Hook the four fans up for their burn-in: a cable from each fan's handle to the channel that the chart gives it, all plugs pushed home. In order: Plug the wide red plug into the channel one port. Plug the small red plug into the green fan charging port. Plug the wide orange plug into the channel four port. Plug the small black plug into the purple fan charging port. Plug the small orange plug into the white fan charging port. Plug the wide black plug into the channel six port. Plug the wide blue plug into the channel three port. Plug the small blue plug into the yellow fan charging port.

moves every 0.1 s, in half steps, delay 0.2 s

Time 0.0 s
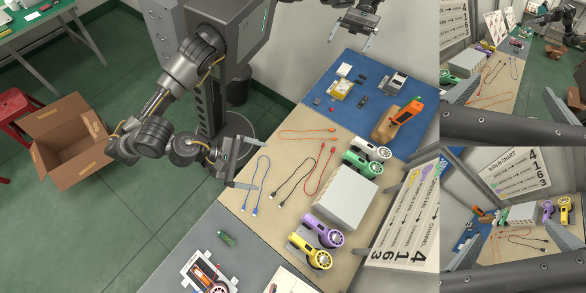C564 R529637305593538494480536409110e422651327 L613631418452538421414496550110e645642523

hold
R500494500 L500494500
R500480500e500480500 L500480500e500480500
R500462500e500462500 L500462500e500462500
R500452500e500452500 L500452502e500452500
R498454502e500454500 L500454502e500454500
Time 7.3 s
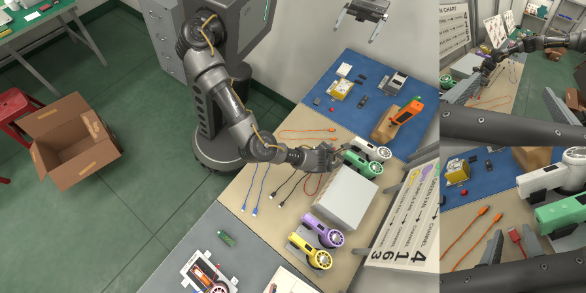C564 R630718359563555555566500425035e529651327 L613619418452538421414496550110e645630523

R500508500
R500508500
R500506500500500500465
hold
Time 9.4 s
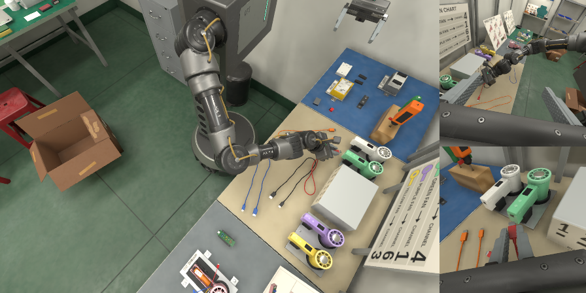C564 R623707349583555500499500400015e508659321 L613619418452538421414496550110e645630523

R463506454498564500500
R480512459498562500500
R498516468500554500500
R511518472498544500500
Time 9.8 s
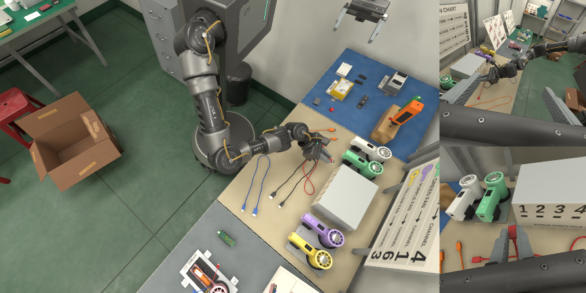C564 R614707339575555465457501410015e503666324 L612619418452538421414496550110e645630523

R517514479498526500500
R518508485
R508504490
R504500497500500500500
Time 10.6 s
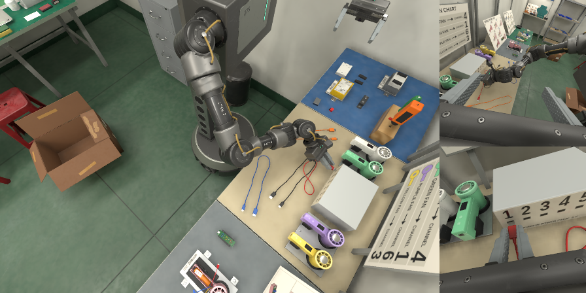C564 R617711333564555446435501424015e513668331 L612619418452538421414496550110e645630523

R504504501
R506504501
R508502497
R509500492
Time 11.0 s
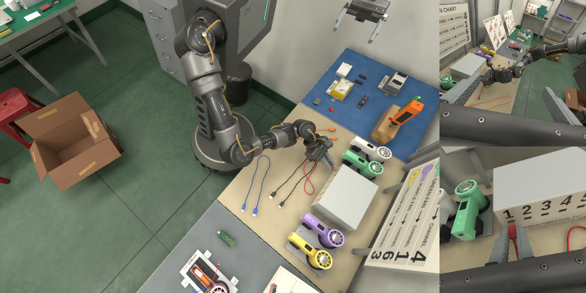C564 R617711333564555446435500424015e513668331 L613619418452538421414496550110e645630523

R508500490
R510500490
R512500490
R516500487
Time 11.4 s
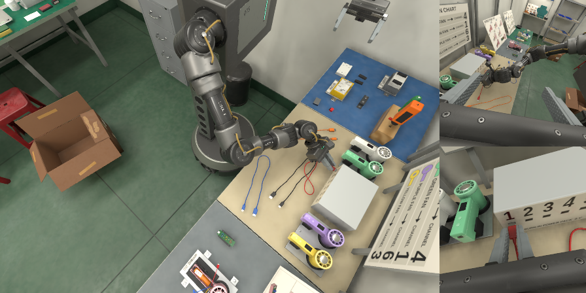C564 R619712333564556447436500424015e514669332 L612619418452538421414496550110e645630523

R518500485
R502502498500500500500
hold
R497500505
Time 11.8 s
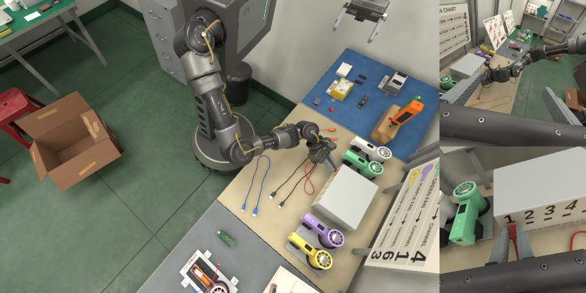C564 R620712331563556447435500424015e514669333 L612619418452538421414497550110e645630523

hold
hold
hold
R499500504498498498500
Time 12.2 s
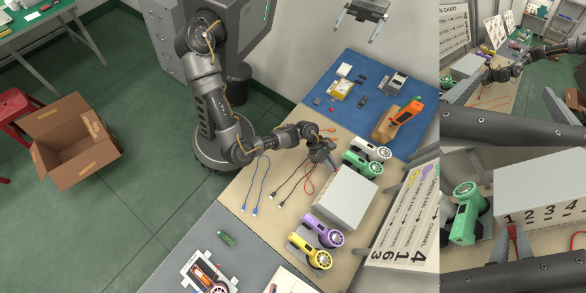C564 R620712332563556446435500424015e514669332 L613619418452538421414496550110e645630523

R499500504498498498510
R499498504500500500508
hold
hold
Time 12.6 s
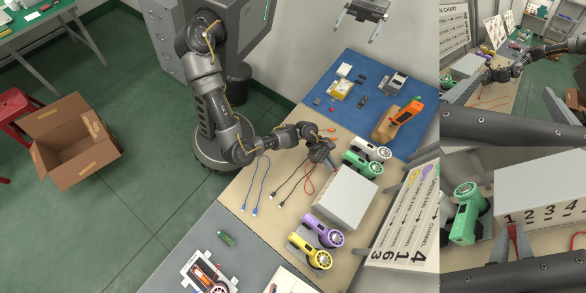C564 R620712332564555446436500424015e515668332 L613619418452538421414496550110e645630523

hold
hold
hold
hold
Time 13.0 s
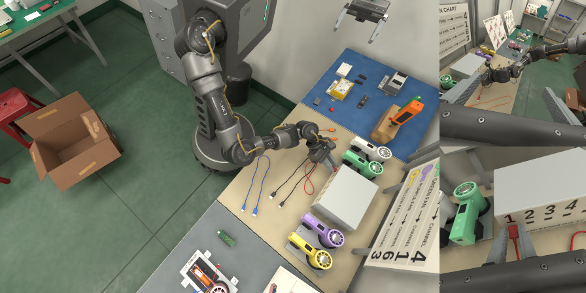C564 R620711332564555446435500424023e515669332 L613619418452538421414496550110e645630523

R498500500
R494492503
R488482510500498500500
R486470523500490500500
R485466531500478502500
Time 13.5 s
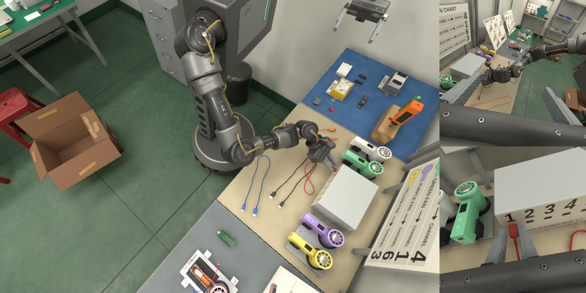C564 R619711332564555446435500424023e514668332 L613619418452538421414496550110e645630523

R494474536500462502500
R502484534500448502503
R506494533502438502500
R506498531503436504500
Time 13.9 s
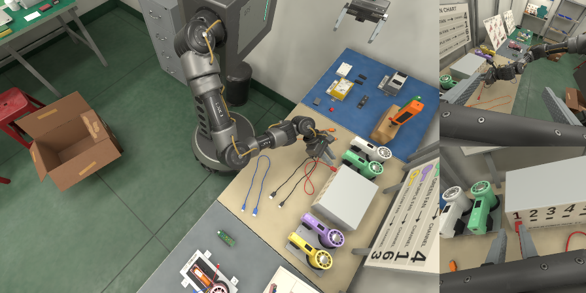C564 R617705338570556456447499415023e509668328 L613619418452538421414496550110e645630523

R504502532503436506500
R504504532501436506500
R501508530501436504500
R499510531501436504500
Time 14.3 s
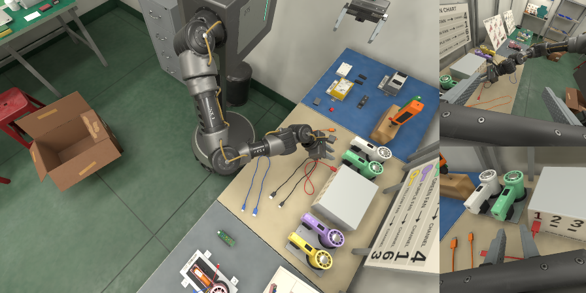C564 R618704345581558489487499401026e502665323 L612619418452538421414496550110e645630523

R498512533501436504500
R498514533501436504503
R498520533499436504500
R498520533499436504500
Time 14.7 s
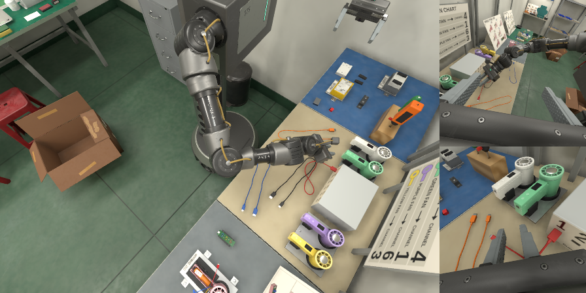C564 R618706351577560523530499405026e504658319 L612619418452538421414496550110e645630523

R495522531499440504500
R495522527499444504500
R496518521498458502500
R498510513498472502500
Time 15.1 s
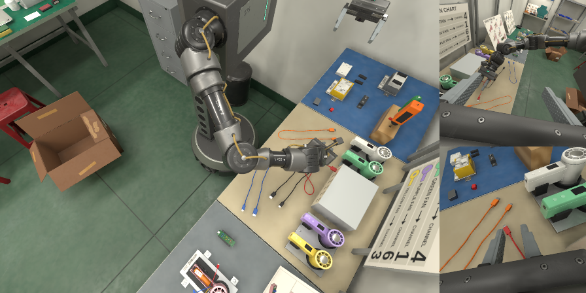C564 R617710357558562553568499426029e516651319 L613619418452538421414496550110e645630523

hold
R498500502500496500500
hold
hold
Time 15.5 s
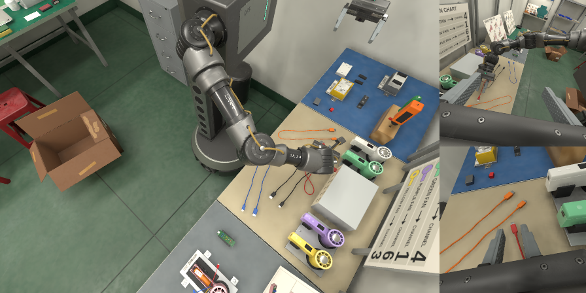C564 R617713360544563564582500443029e527646323 L613619418452538421414496550110e645630523

hold
R505506503
R508514509
R511526518500498500500
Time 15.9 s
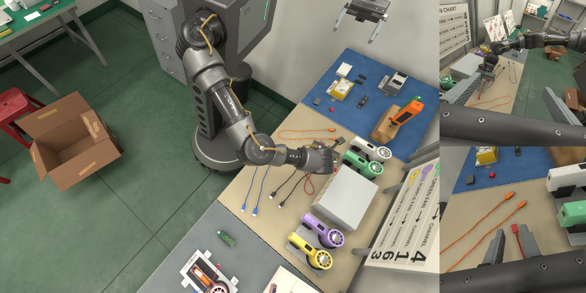C564 R617713361544563564582500443029e526646322 L613619418452538421414496550110e645630523

R514534524
R514532520
R510524512
R505516507
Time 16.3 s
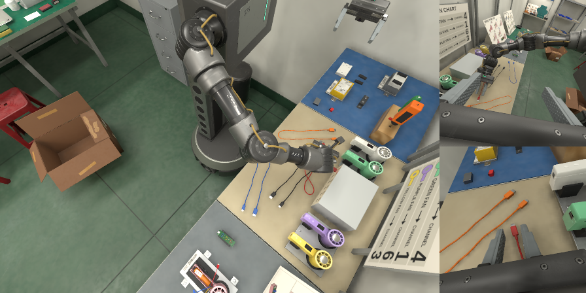C564 R619718364544563564583500444029e530648326 L613619418452538421414496550110e645630523

R503510506
R500506502
R500506500500500500471
hold
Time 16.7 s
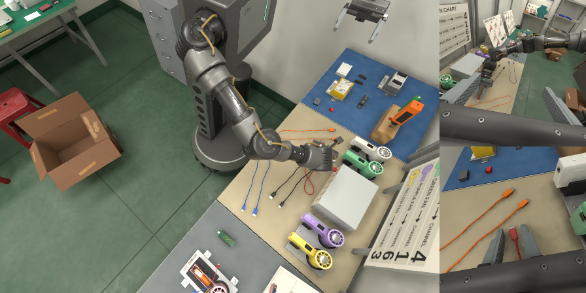C564 R620721366544563564583500444029e532650329 L613619418452538421414496550110e645630523

hold
hold
hold
R502490500
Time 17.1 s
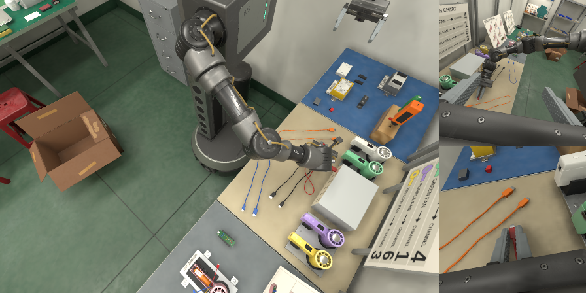C564 R620722366544563564583500444011e533650329 L612619418452538421414496550110e645630523

R502478500498504500500
R506470497500522500500
R505472495500542500500
R508470490500556500500
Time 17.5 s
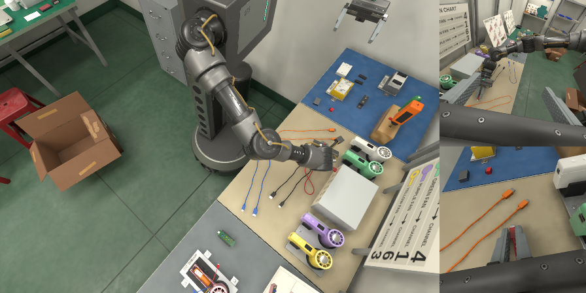C564 R621720366544563564582500443011e532650328 L613619418452538421414496550110e645630523

R510466488500560498500
R510466488502564498500
R510466488502564500500
R512468490500564500500
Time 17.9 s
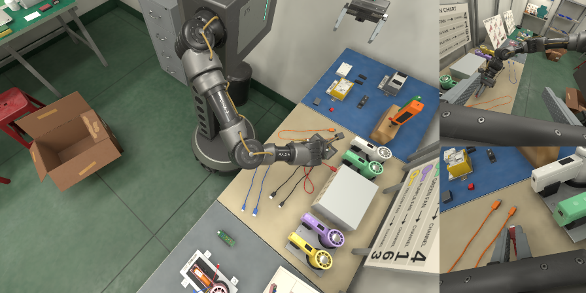C564 R622714364563563545558500419011e518656324 L612619418452538421414496550110e645630523

R512472490498564500500
R511482492498564498500e504540534
R511488492500564498500e514542544
R513496492500564500500
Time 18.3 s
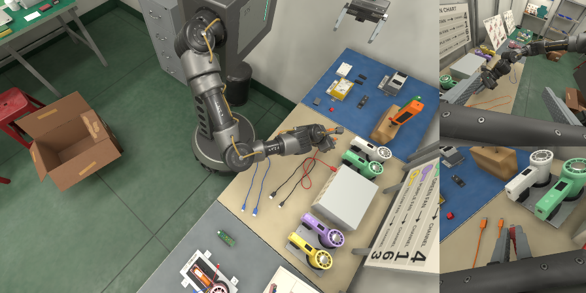C564 R624708362576563514518500402011e513662325 L613619418452538421414496550110e645630523

R516502487498564500500
R517512483498562500500
R516514477498562500500
R514514477498556500500
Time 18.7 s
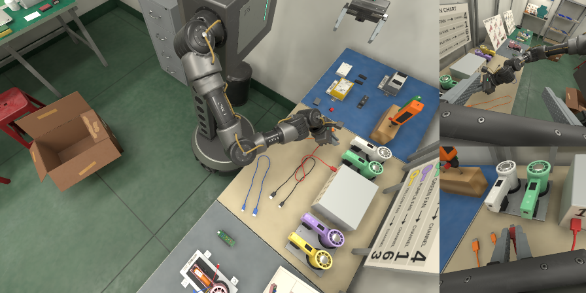C564 R627706360575563480473501404011e517669334 L612619418452538421414496550110e645630523

R511512482498544500500
R511508484498526500500
R512506486
R508502490
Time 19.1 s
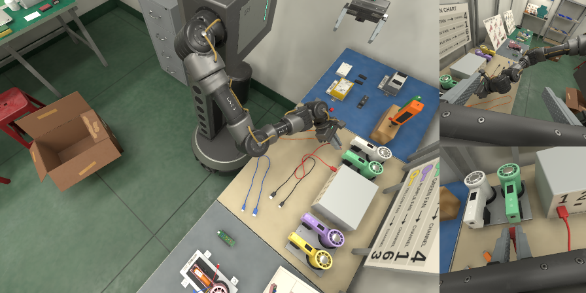C564 R630709355562563453439501421011e529668342 L613619418452538421414496550110e645630523

R504502497500500500500
hold
hold
hold
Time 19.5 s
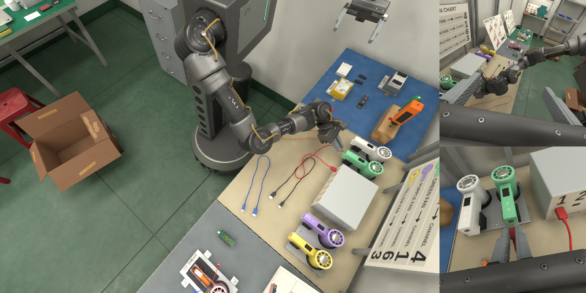C564 R631709353560563450436500423011e531668343 L613619418452538421414496550110e645630523

R502498500
R505498495
R509500494
R509500492
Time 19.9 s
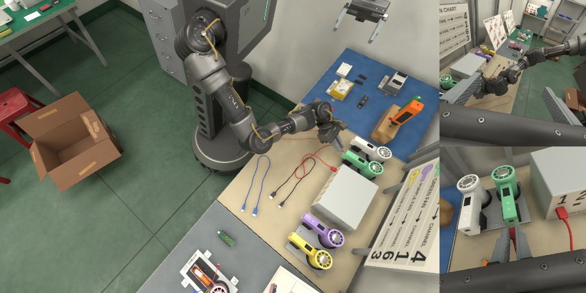C564 R631709353560563450436500423011e531668343 L613619418452538421414496550110e645630523

R509500492
R508500490
R510500490
R510500490
